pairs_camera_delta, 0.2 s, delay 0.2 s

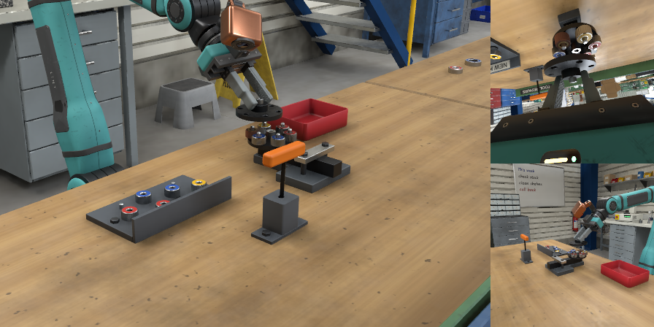R 23 -117 1232, 55 80 -24, 69 -27 68, 32. Camera 483, 1 -93 -38

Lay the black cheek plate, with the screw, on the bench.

position x=-85 y=+27 z=+11 rotation rx=-0.6 ry=+5.2 rz=+1.9 grip=-31
